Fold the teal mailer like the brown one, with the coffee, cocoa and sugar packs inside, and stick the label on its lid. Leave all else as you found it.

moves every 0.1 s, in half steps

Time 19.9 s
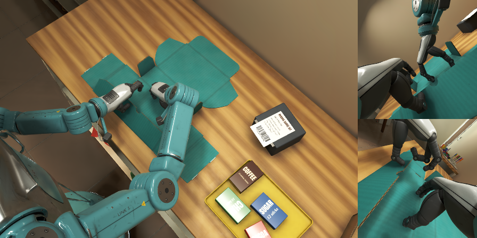C565 R482763391500600501443499582071t515502624i520589625m504589625e482708304 L460751391535586537441551437032t513485611i515418612m506457575e357738363

L483450477492528508500t501502501
Rt500505501 L469434459491536512500e476494531
Ri501499501 L471442458493530511500t501501500
Rt500504501i501500501 L485472476497516505500
L498494493498506501500
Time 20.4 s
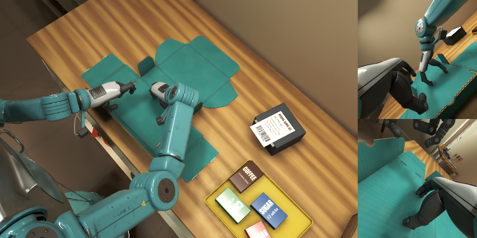C565 R482763391500600501443499582071t515501624i520588625m504588625e482708304 L454739383536590525426544449034t514487612i515418612m506457575e353736371

Ri501500500
Rt500506500i501499500
Rt500507500
Rm500500501 L501502504499504504500
Rt500506501 L499502506498516510500
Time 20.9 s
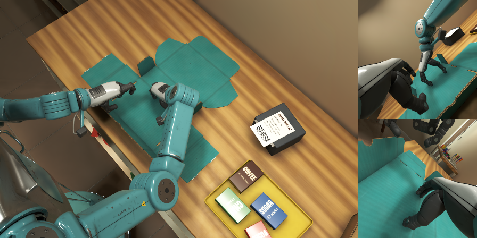C565 R482763391500600501443499582072t515502624i520589625m504589625e482708304 L454739383535591523424542451034t515487612i515418612m506457575e352736372

Rt500505501 L494504507497528514500
Ri501500501 L492504506494532515500
Rt500505500i501500500 L492502506494532517500
L492502506496532517500
L492504506496532517500
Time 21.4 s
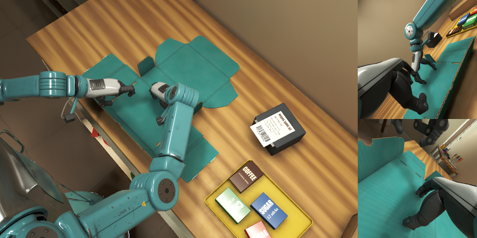C565 R482763391500600501443499582072t515501624i520589625m504589625e482708304 L451740383526596511408528475034t515487612i515418612m506457575e351730385

L492506506494532517500
Rt500504501 L494504507494532517500
L495504505494532517500
L490504506495532513500
Rm500501501 L484504506494532509500
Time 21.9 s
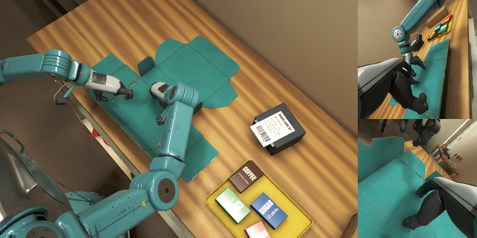C565 R482763391500600501443499582072t515501624i520588625m504588625e482708304 L448741384515599502401515499034t515487612i515418612m506457575e351723397

L475500510494532500500
L466500514494530490500
L457498516494530484500
L453498515492530482500
L455498516493528480500
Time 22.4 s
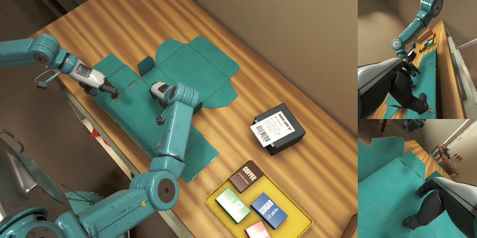C565 R482763391500600501443499582072t515501624i520588625m504588625e482708304 L438739386523597492407524526034t515487612i515418612m506457575e336715403

L454502518493526478500
L452508517491524477500
L451518515490518475500
L457536514488508472500
L473556516490502475500
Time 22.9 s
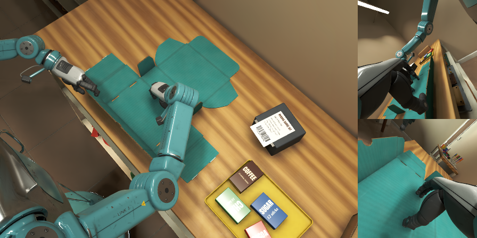C565 R482763391500600501443499582072t515501624i520588625m504588625e482708304 L425744390544587479422549538034t515487612i515418612m506457575e318710401

L495562519491502479500
L520552526493504486500
L541530533496508493500
L558502539499514496500
L573484530499520498500t500501499
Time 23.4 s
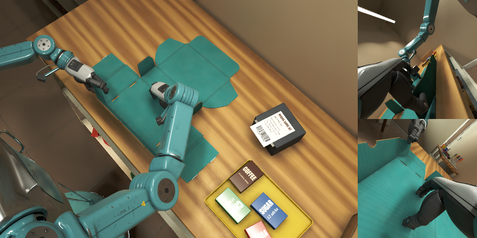C565 R482763391500600501443499582072t515501624i520588625m504588625e482708304 L434751397551581471430559541035t515488612i515418612m506457575e328720396

L580484510500522500500
L580494487503522505500e592494527
L568506466509520513500
L553514453516514520500t499499500
L536520445520508526500
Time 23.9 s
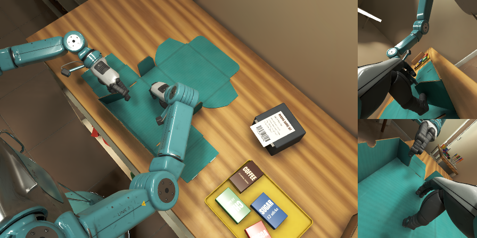C565 R482763391500600501443499582072t515501624i520588625m504588625e482708304 L449751391539586468434550555036t515488611i515418612m506457575e350718402

L522522446520504526500
L510524451517502521500
L501520461513500514500
L501510480506500508500
Lt501499500
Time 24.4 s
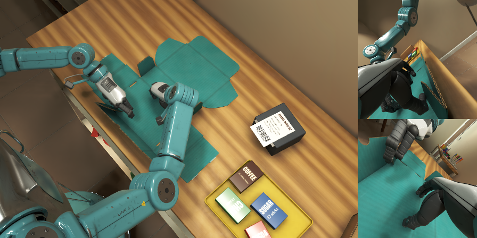C565 R482763391500600501443499582072t515501624i520588625m504588625e482708304 L451756380523595480428530563035t514488611i515418612m506457575e354717403

hold
L501504502498500500500t501500500
hold
hold
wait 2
L502504500
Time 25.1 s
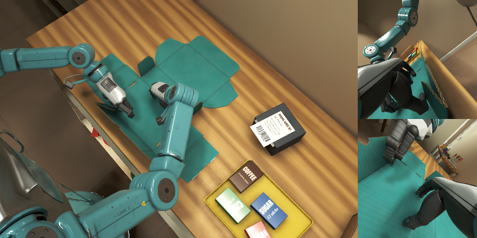C565 R482763391500600501443499582072t515501624i520588625m504588625e482708304 L451756380524595480428531562035t515487611i515418612m506457575e354717403

hold
L502504500
hold
hold
L527484517505498505500
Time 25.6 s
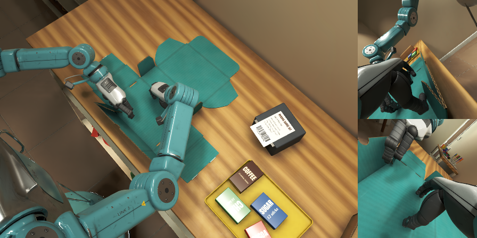C565 R482763391500600501443499582072t515501624i520588625m504588625e482708304 L451756380523595480428530562035t515487611i515418612m506457575e354717403

L547462534508494510500t501501501
L541438541507488512500
L516430543506484510500
L492444558506480508500t499500500
L475468574505476505500
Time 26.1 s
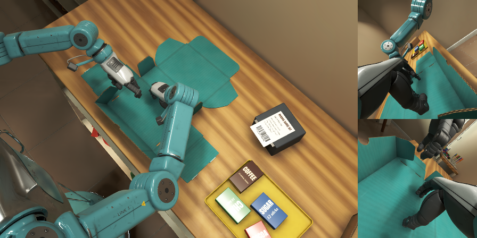C565 R482763391500600501443499582072t515501624i520588625m504588625e482708304 L457742391517598488419521555036t516488612i515418612m506457575e360709409

L465490584503476505500
L459504589505476505500
L455518588507478504500
L454530585510480502500
L453538583510482500500
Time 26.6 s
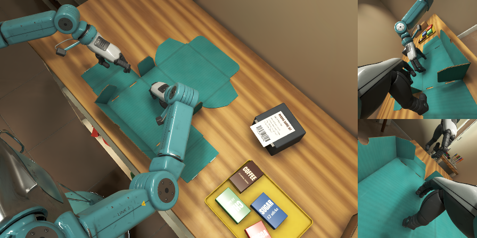C565 R482763391500600501443499582072t515501624i520588625m504588625e482708304 L444744416515599499408515537035t515488611i515418612m506457575e348706412

L451538581510484500500
L449544572512486501500
L446552561512488501500e451494496
L441562545513490499500
L440566533513492497500
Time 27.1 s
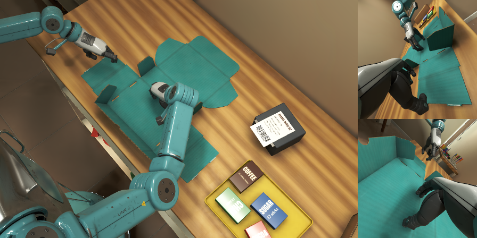C565 R482763391500600501443499582072t515501624i520588625m504588625e482708304 L429758432516598511405512527035t515488611i515418612m506457575e335705411

L463546517
L488518507502498500500
hold
hold
hold
hold
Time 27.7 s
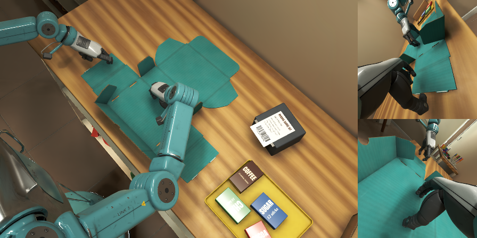C565 R482763391500600501443499582072t515501624i520588625m504588625e482708304 L426761434516598514404512526035t515488611i515418612m506457575e331706410

L504522499500500500500
L507540498
L510532494
L513512491
L516508487t501500500
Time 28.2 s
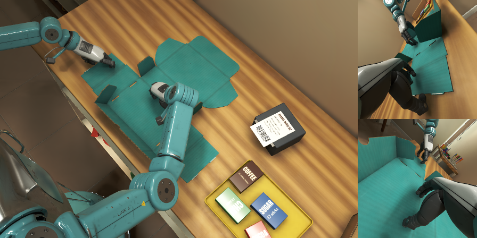C565 R482763391501600501443499582072t515501624i520588625m504588625e482708304 L427766432516598514404512526035t514488611i515418612m506457575e332708409

L516508487
L513508489
Lt503499500
Lt504498500
Lt505497500
L508508494497500497500
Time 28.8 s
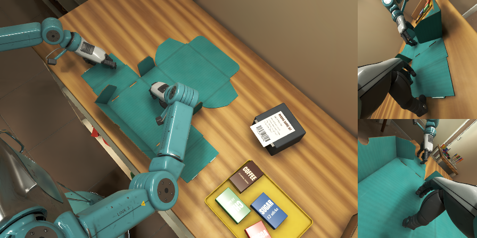C565 R482763391500600501443499582072t515501624i520588625m504588625e482708304 L428766431516598515404511526037t513490611i515418612m506457575e333708409

L504502493494502484500t506496500
L500496494491506471500t506496499
L497492495490506465500t507495499
L497490497488506464500
L497488497488506464500t506495498
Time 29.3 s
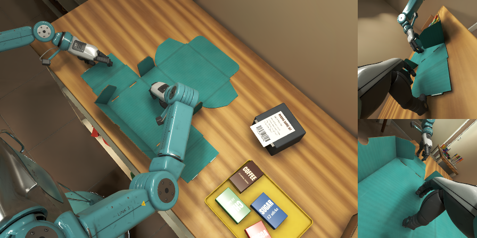C565 R482763391500600501443499582072t515501624i520588625m504588625e482708304 L427763431540591506412537530036t515489612i515418612m506457575e328711405

L499484496490504467500t506495498
L506478493
L515470491498500500500
L519468488498500508500
L520468484496500509500
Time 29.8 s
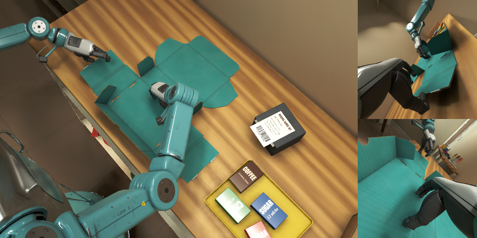C565 R482763391500600501443499582072t515501624i520588625m504588625e482708304 L428755430547588503415544530035t517487610i515418612m506457575e326712403

L521470483492502508500t503497500
L522472479490504506500
L522478477491506504500e511488515
L523480473491508502500e514490512
L524484469489510501500t503498501
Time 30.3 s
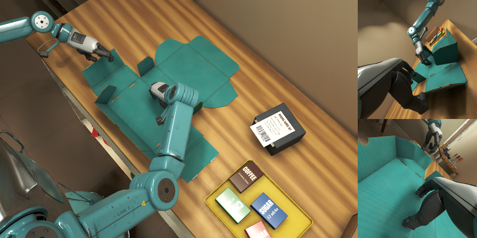C565 R482763391500600501443499582072t515501624i521588625m504588625e482708304 L433748425543590496415542532034t516486610i515418612m506457575e328707408

L528484464489512503500
L531480460488512505500t502499501
L533472459490512506500
L536466455493510504500
L540464454495506503500t500499501
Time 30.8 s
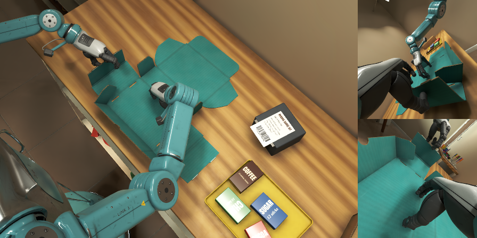C565 R482763391500600501443499582072t515501624i521588625m504588625e482708304 L440741413538591485417541537034t517487611i515418612m506457575e335707410

L545470453t500499500
L544480457498502500500t500499500
L527508474494502492500t500499500
L507534496491500485500t499500500
L496550507492498482500
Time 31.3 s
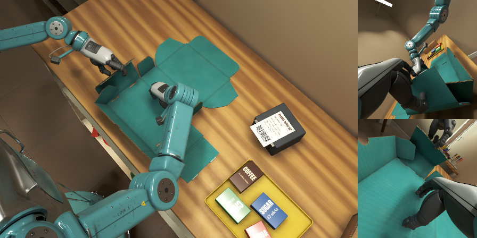C565 R482763391500600501443499582072t515501624i521588625m504588625e482708304 L446740406543588480420548536033t515486611i515418612m506457575e340709409

L496554509494498484500t500501500
L498556508495500488500
L496548509498500493500t500502501m500500499
L485520517502500507500t499504503i500502500e490492508
L479484528505500520500t498506505i499504500e481458534
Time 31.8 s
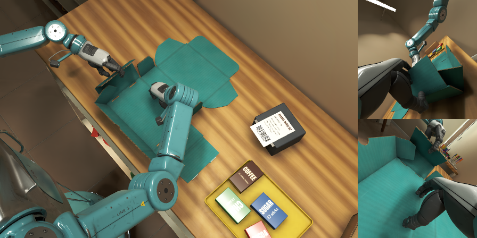C565 R481763391500600501443499582072t515501624i521588625m504588625e482708304 L443746409546587479421550536034t515486610i515417612m506457574e338713405

L483452529508500525500t500506504i500504500
L486440523512500526500t500502501
L500450506512500528500t500499499
L514462495512500526500i500499500
L514478495508500516500
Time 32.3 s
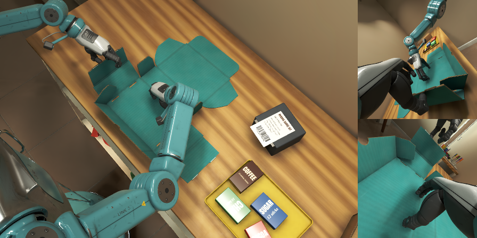C565 R482763391500600501443499582072t515501624i521588625m504588625e482708304 L441733411525596489412527540035t515488611i515419612m506457574e340700415

L506494500
hold
hold
L473504533507492498500
L443506564514484495500t501499500
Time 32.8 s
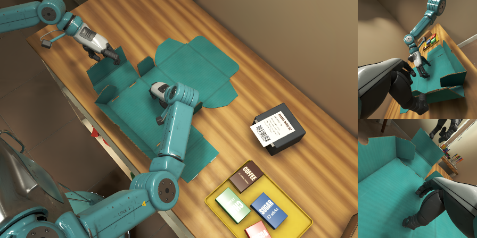C565 R482763391500600501443499582072t515501624i521588625m504588625e482708304 L438733416525597494411526537035t515488611i515419612m506457574e338699416

L429508577516480494500
L437510569516482494500t501500500
L458520545508488492500t500501500
L484530517499496489500
L512542486488506489500t499500500
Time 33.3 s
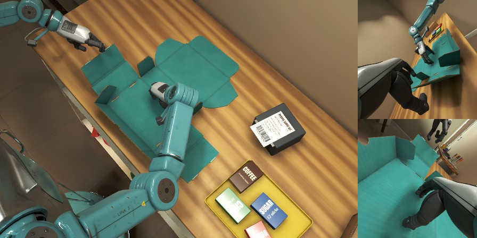C565 R482763391500600501443499582072t515501624i521588625m504588625e482708304 L426737427533594503410531530035t516488611i515419612m506457574e323695413

L533550465484512488500
L533554465487510493500
L527550474493506496500
L524534479494506499500
L525514482494506500500
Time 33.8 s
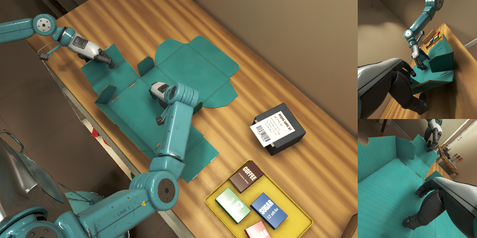C565 R482763391500600501443499582072t515501624i521588625m504588625e482708304 L434748418538592491414539534035t515487611i515419612m506457574e329706409

L528486480494508500500e525498508
L531464477492510500500
L536456470492508500500
L542462463494506500500
L545470460t501500500
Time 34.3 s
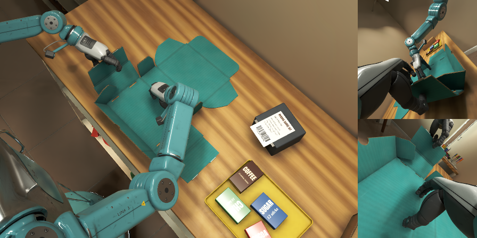C565 R482763391500600501443499582072t515501624i521588625m504588625e482708304 L442739409537591484416541537035t515488611i515419612m506457574e336705411

L545478462499500498500
L529506476496500491500
L510536494492500484500
L497558505492500484500m500501501
L495574503491500485500m500503503
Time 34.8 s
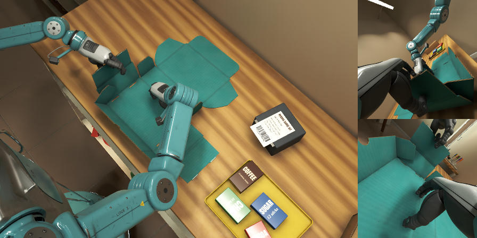C565 R481763391501600501443499582072t515501624i520588625m504588625e482708304 L446740407546587482421550536040t513491611i515419612m506452568e338708409

L500580498489500487500t503496500
L499576496t503495499m500506510
L491544502495500505500m500508511e495506495
R505506503500500502500 L510502502498500500500t505492498m500508513
L518492494498500493500m500505516
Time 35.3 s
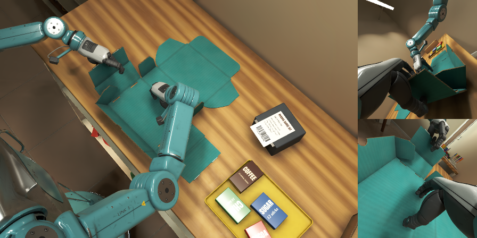C565 R482763391500600501443499582070t515503624i521588625m504588625e482708304 L445742410547586483422550537036t515489612i515419612m506458568e337709408

Lt505491497m500502516
Lm500499513
Lm500499513
hold
Rt501504500m500501500 L505510497
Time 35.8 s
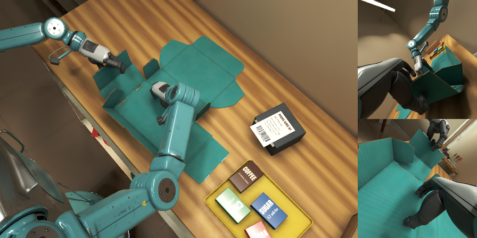C565 R482763391500600501443499582070t514503624i521588625m504588625e482708304 L445742410549586483422552536035t516488611i515419612m507456577e337710408

hold
hold
R510498494498498500500 L502490500m499501506
R521492489498496501500t501503500 L502470500t502494498m499501505
R530500487500496502500t500499500i500501500m500501500 L501458504499502504500m499501501
